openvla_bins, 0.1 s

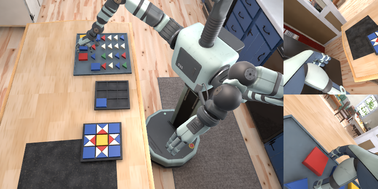R -366 -280 1336, -8 57 82, -100 -1 -9, 66, tips 13 0 105, 20 78 105, 5 78 105, -9 34 55. L 123 141 655, -7 56 82, 82 -44 37, 81, tips 13 10 103, 18 -89 104, 3 -89 105, -11 -90 102. Base. Camera 1021, 8 -56 -82

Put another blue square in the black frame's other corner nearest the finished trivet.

122 116 137 128 128 128 207 128 128 128 128 128 128 128 128 128 128 128 128 128 128 128 128 128 128 255 128 128 128 128 128 128 128 128 128 128 128 128 128 128 128
